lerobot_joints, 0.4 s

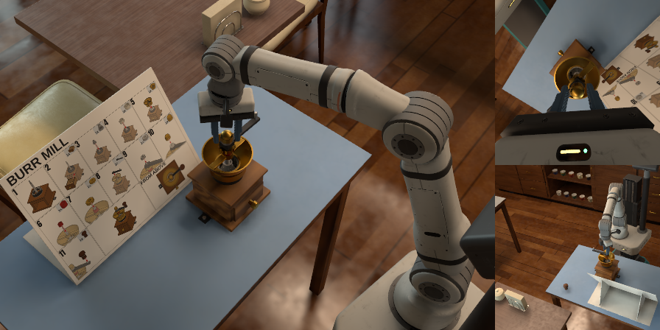R joints -21 16 82 0 82 -126, 546 184 233, 0 1 -100, 55 84 0, 35. Torso joints 329. Camera -115 705 1245, 45 -40 -80, -65 -76 1
{"j1.pos": -20.6, "j2.pos": 16.1, "j3.pos": 82.2, "j4.pos": 0.4, "j5.pos": 81.6, "j6.pos": -126.3, "grip.pos": 32, "t1.pos": 328.9}

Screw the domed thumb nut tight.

{"j1.pos": -20.7, "j2.pos": 16.2, "j3.pos": 82.2, "j4.pos": 0.2, "j5.pos": 81.5, "j6.pos": -164.2, "grip.pos": 32, "t1.pos": 328.9}
